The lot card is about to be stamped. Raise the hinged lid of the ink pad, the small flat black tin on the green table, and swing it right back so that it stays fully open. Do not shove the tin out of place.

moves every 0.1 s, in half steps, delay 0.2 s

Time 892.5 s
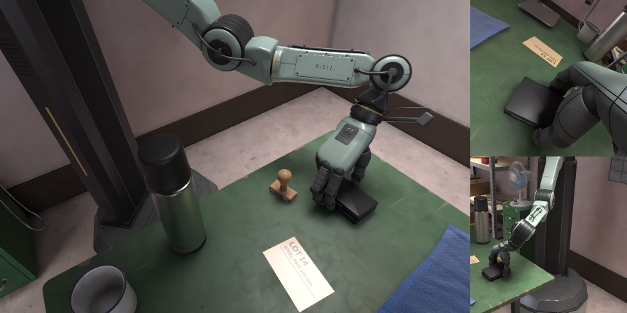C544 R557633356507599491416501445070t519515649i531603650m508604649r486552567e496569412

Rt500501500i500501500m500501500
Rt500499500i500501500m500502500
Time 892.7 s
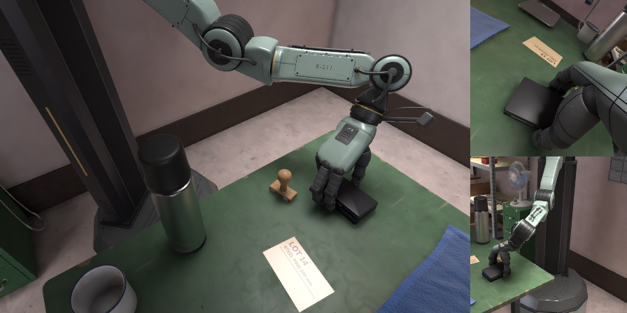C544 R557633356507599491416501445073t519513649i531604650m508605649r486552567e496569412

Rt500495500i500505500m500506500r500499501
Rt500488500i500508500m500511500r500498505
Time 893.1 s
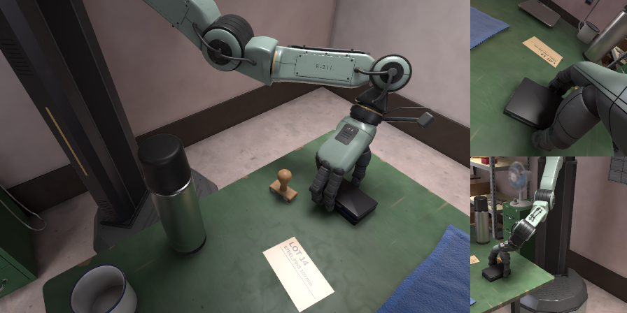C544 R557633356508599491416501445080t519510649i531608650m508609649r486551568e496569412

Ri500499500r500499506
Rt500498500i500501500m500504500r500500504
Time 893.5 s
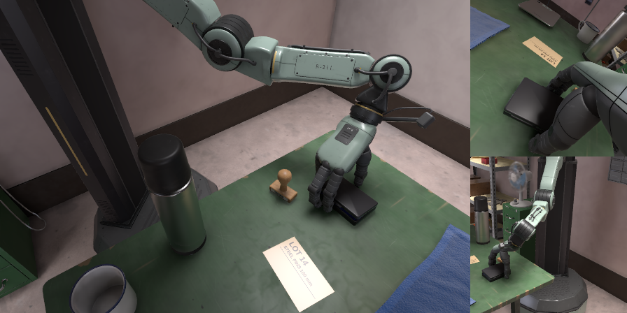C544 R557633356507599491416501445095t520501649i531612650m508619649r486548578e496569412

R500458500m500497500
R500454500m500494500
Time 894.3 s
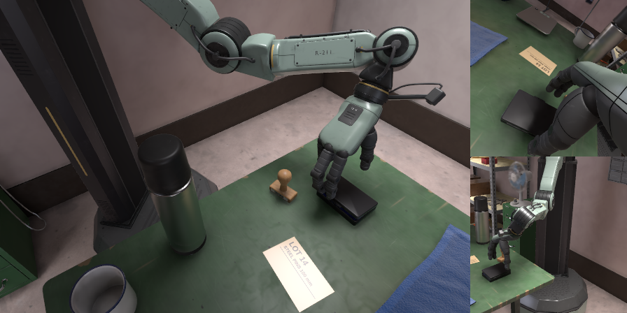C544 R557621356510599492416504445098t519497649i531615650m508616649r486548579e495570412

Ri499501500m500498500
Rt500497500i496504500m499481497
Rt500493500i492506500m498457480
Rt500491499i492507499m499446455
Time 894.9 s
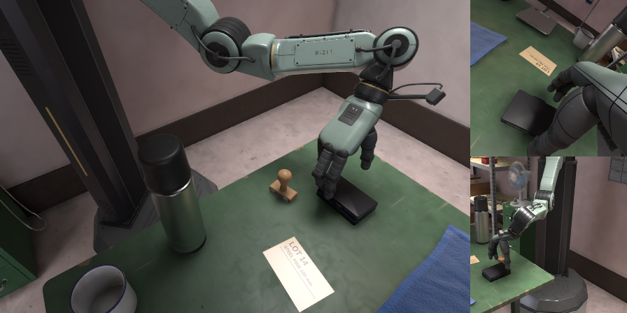C544 R557621356510599492416504445092t519494649i527619650m507591643r486548579e495570412

hold
Rm500500495
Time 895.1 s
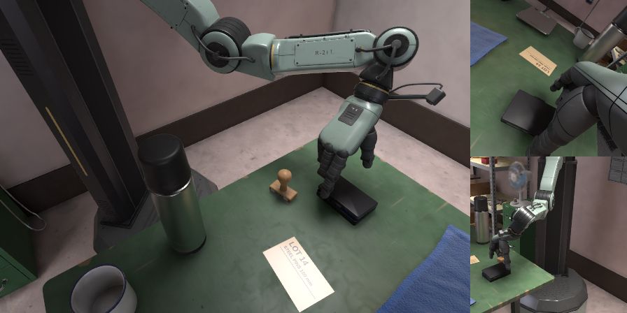C544 R557621356510599492416504445083t519488648i522624649m507556605r486548579e495570412

Rt500502501i500499500
R497498495502500496500t500506501i500496501m500500499
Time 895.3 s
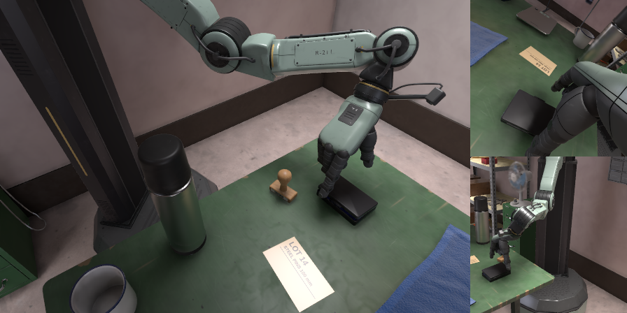C544 R557621356510599492416504445083t519487647i520624649m508553591r486548579e495570412

R491496489506502490500t500509501i499494501
R485496478510502481500t500510501i499494500
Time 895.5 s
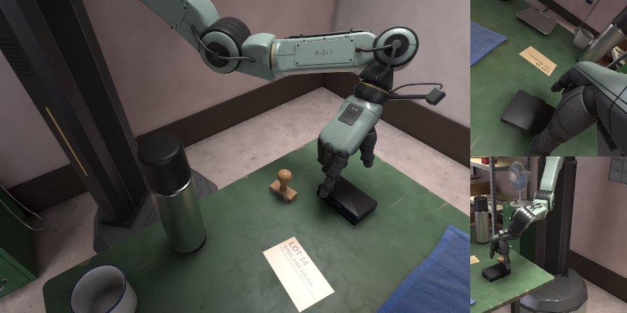C544 R557621356510599492416504445081t519487648i520622649m508553590r486548579e495570412

R481494470515502473500t500510500i500494499
R478492464518502471500t500510500i500498498
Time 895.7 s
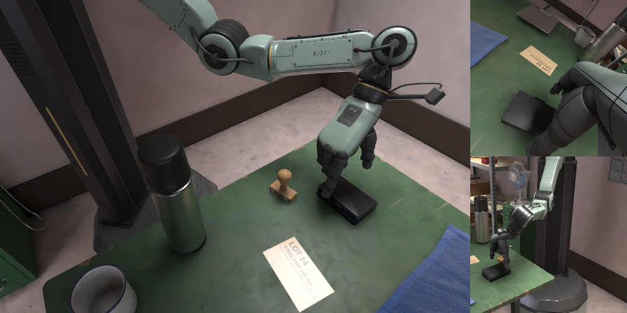C544 R556620355513599494416508446072t519493649i520615651m508553589r486548579e493571411

R478490464521502472500t500510500
R478492464522502474500t500510500i500498499
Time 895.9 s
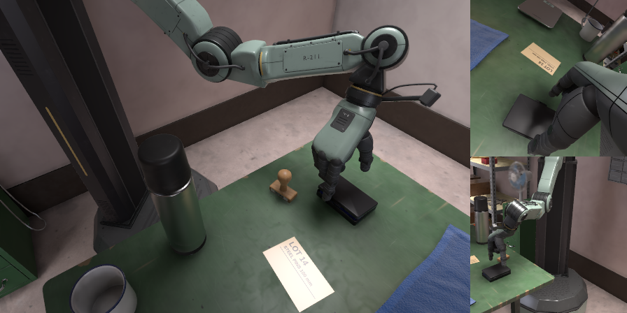C544 R554620352523597499417519447062t519500649i519610652m508553589r486548579e488575409

R478494462523502476500t500511500i500493500
R479500463522504478500t500510500i500491500
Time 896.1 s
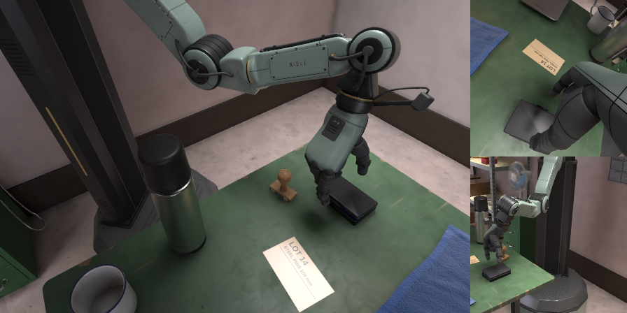C544 R552619348534594506420532450055t519506649i519609650m508553589r486548579e484577405

R483504470522504483500t500509500i500490500
R487508477518502487500t500509500i500490500
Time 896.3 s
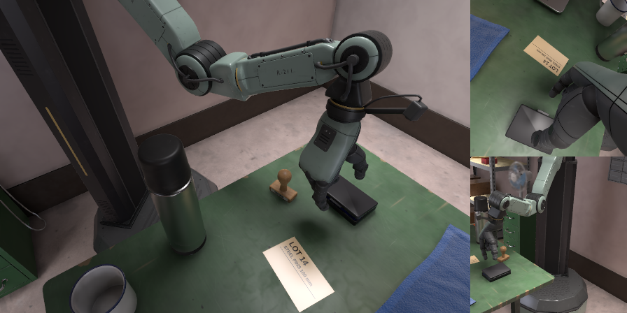C544 R551618344542589514423544454047t519513649i520606650m508553589r486548579e480578401

R491510484513500490500t500509500i500489500
R496508493t500509500i500489500
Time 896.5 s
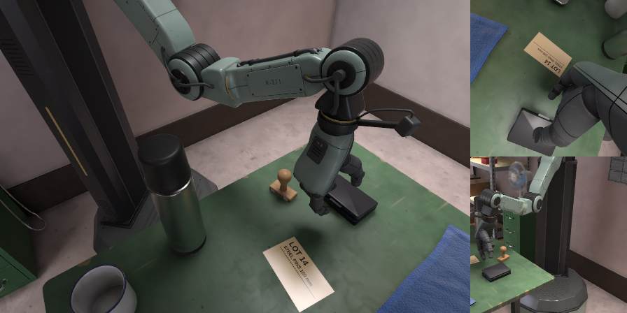C544 R549618341549585521425553459038t519519649i519599650m508553589r486548579e477578397

R498502497502500499500t500503500i500489500
Rt500503500i500494500
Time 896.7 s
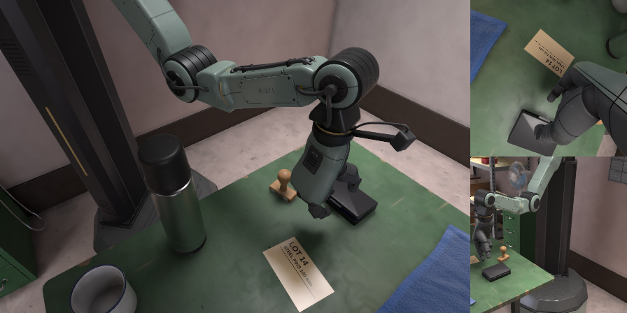C544 R548619339552582525427558462029t519524649i519592650m508553589r486548579e476577395

Rt500500499
Rt501507498i501493498m500500499r500500499
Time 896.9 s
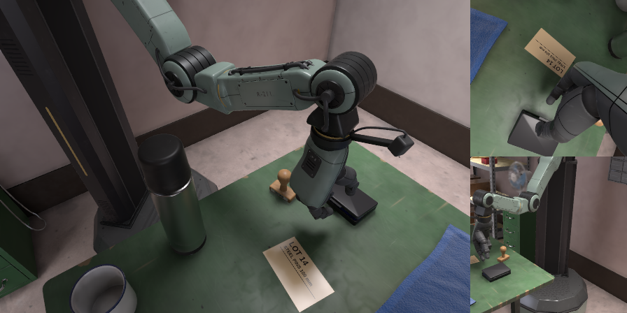C544 R548619339552581526428558463021t519529649i520585650m508553589r486548579e476577394

R495510503503502494500t500502500i500498500m500500501r500500501
R487528505508504486500t500503500i500496499m500500499r501500500
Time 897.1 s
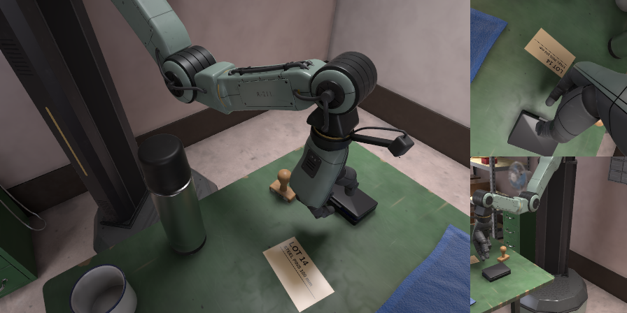C544 R548619339552581526428558463019t519530648i520583650m508553589r486548579e476577394

R485538511512504481500t500506499i501492499m500500497r500500497
R491538517513504479500t500499500i500501500m500500501r500500501
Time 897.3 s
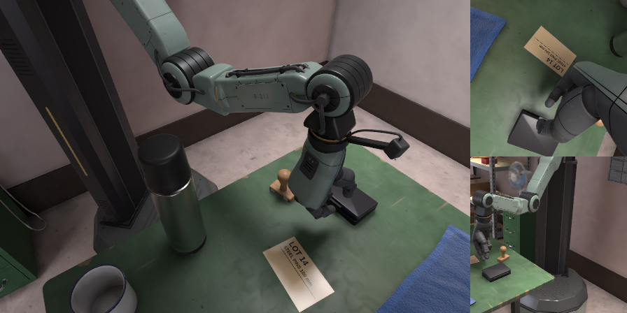C544 R547621339555579527429561465015t520532648i520580650m508552589r486548579e475578394

R500532521513504479500m500500502r500500501
R511522519511504480500r500500502
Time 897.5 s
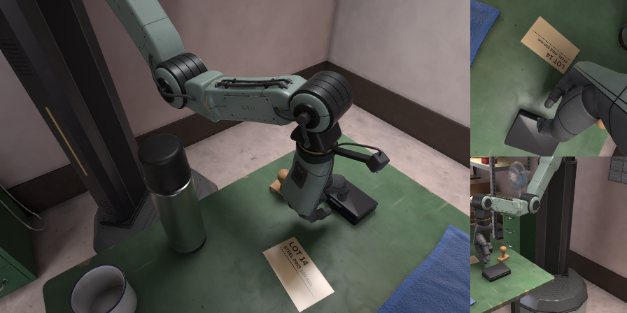C544 R546625341561573530434568469009t520536648i521575649m508552587r487548578e470581395

R517512518507502484500
R518506515
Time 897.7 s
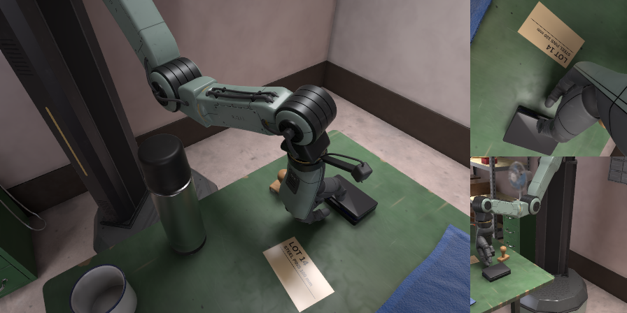C544 R547628343568566532439575474014t520532648i520580650m508552590r487548579e467584396

R513504511502500499500
R508502507
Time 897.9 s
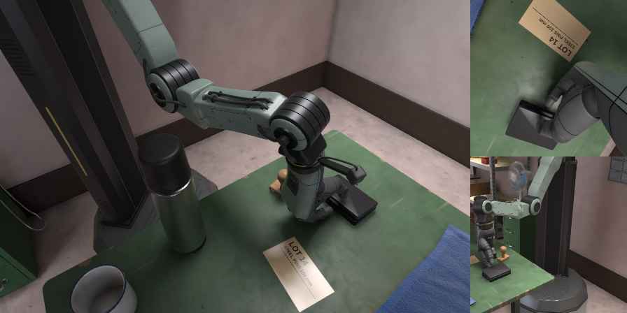C544 R549629345571562533443578476016t520532648i520580650m508553590r487548580e465586397

R505494504500502500500
R505484504499502498500
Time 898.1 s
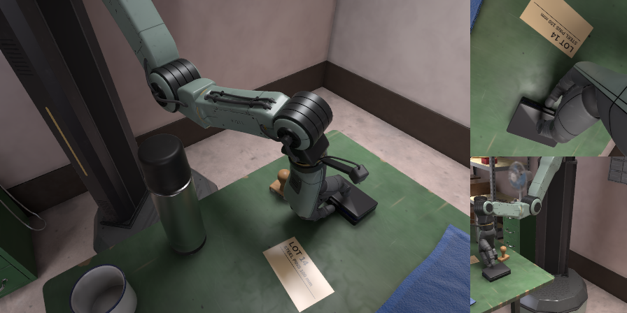C544 R550629346571562533443578476016t520532648i520580650m508553590r487548580e466585398

R504476507496504498500
R504472507494508497500
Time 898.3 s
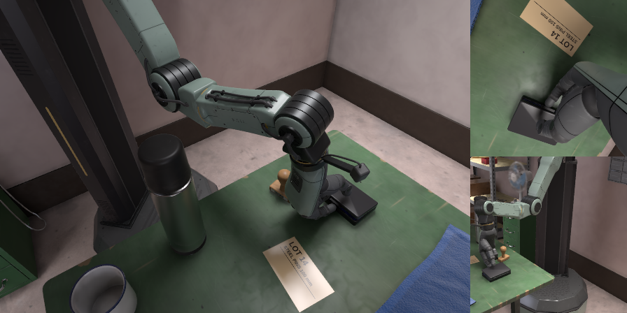C544 R551628346571562533442578477016t520532648i520580650m508553590r487548580e466585398

R509468511494512497500
R515462514493512495500
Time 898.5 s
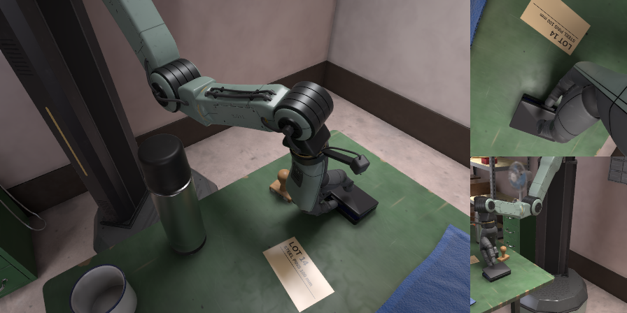C544 R551626347573562530443579476016t520532648i520581650m508553590r487548580e466586399

R518478508491512496500
R513506495494512497500i500501500
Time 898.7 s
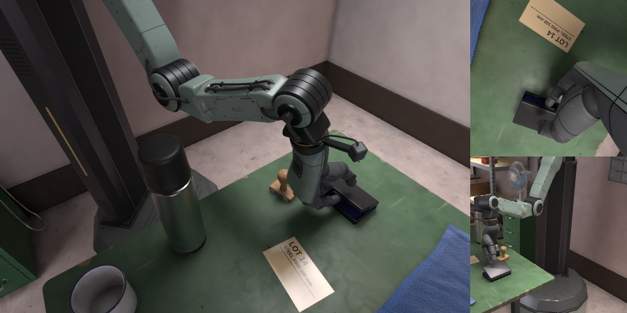C544 R553622348575562525443579477016t520532648i520581650m508553590r487548580e465587401

R513520486494510497500t500503500i500497500
R515518487495506496500t500504500i500496500
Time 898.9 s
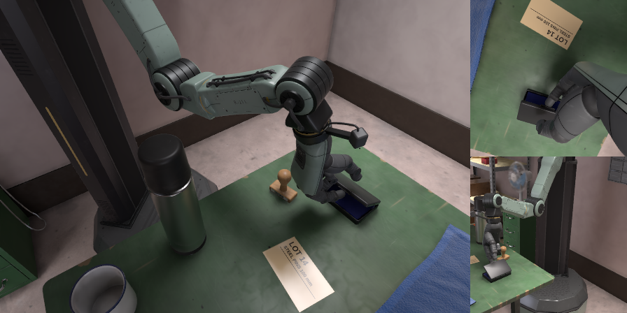C544 R555620349577561519443579477016t520531648i520581650m508553590r487548580e466588402

R514512492496504498500
R509506500t500503500i501496500
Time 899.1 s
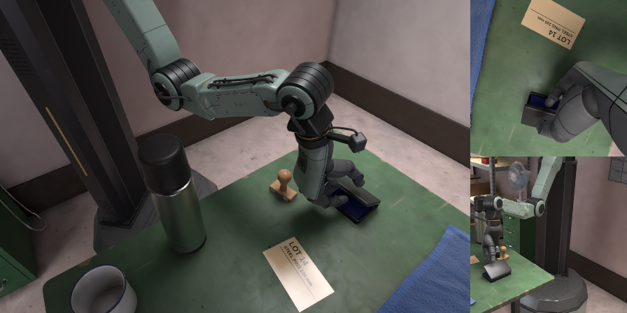C544 R556623347578561515443579477014t520533648i520580650m508553590r487548580e465588403

R505504504t500503500i501496500
Ri500496500
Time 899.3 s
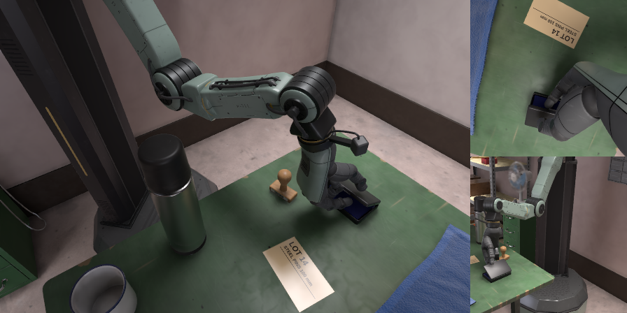C544 R558624346579560514444579477010t520535648i521577650m508553590r487548580e466588403

Rt500503500i500496500
R499498503t500503500i500496500
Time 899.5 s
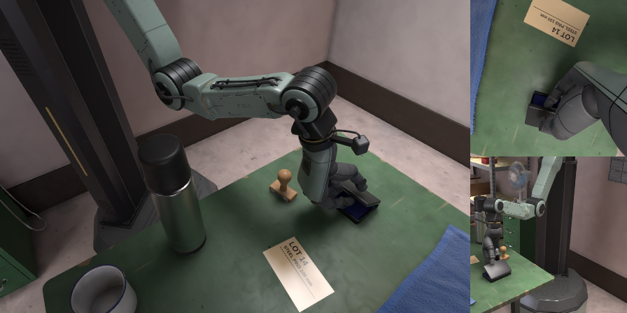C544 R558624346579560514443579477007t520537648i521574650m508553590r487548580e466588404

Rt500503500i501496500
Rt499503500i500496500
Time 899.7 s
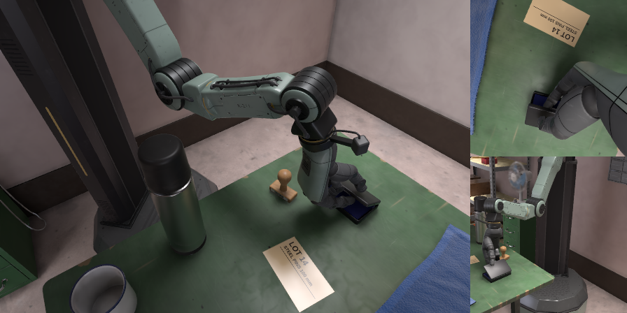C544 R558624346579560514444579477004t520539648i521572650m508553590r487548580e466588404

Rt499503500i500496500
Rt500503500i501496500
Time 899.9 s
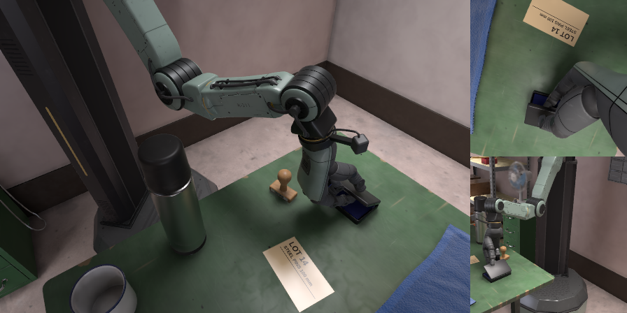C544 R558624347579560514444579477001t520540648i522570650m508553590r487548580e466588404

Rt500503500i500495500
Rt500503500i500495500
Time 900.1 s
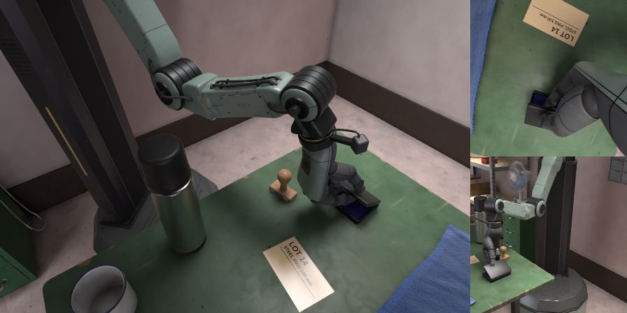C544 R558624347579560514443579477000t519542648i522567650m508553590r487548580e466588404

Rt501500500i500499499
Rt501504499i501495498m500500499r500500499
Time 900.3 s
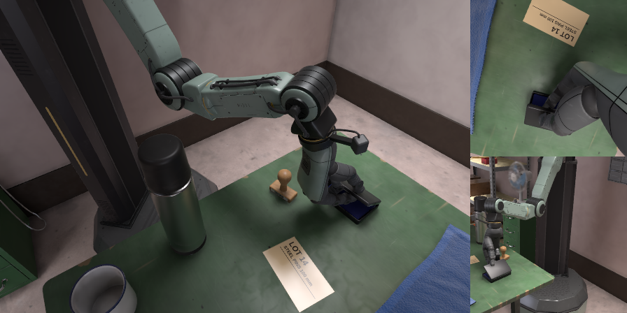C544 R558624347579560514444579477000t519543649i522566651m508553590r487548580e466588404

Rt501509497i502492496m500499496r500500496
Rt501513496i501494497
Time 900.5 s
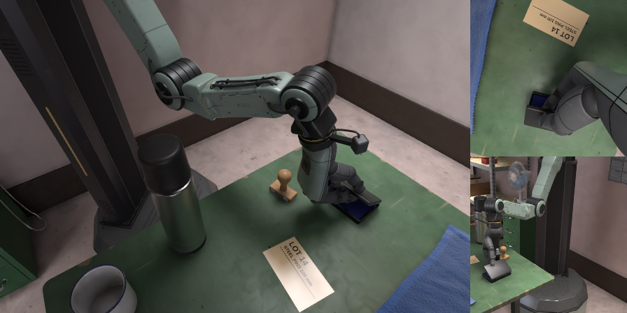C544 R558624347579560514444579477000t519542649i522564651m508553590r487548580e466588404

Rm500500496r500500496
Rt500512497i501491497m500500496r500500497
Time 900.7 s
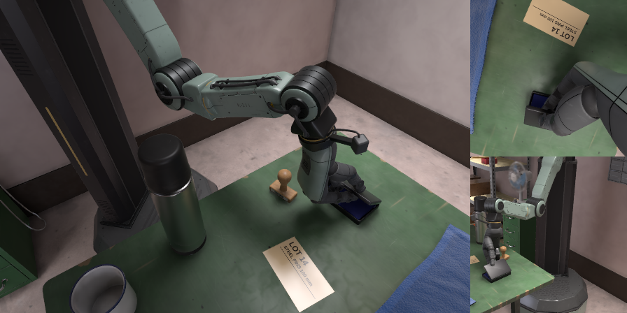C544 R558624347579560514444579477000t520543649i523562650m508552587r487548577e466588404

Rm500500496r500500497
R503498501498500505500m500500496r500501497
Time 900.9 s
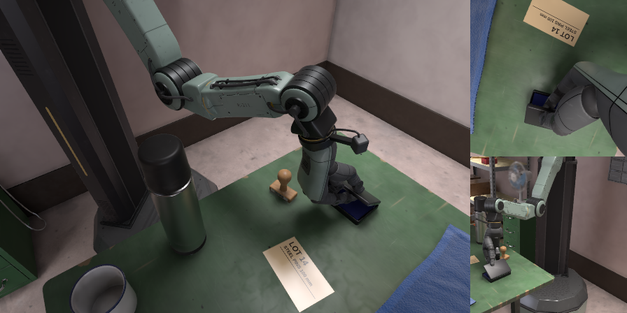C544 R558624347579560514444579477000t520545648i522564650m508552585r487548575e466588404

R508488507491500517500
R516478512483500526500t501510497m500500496r500501497
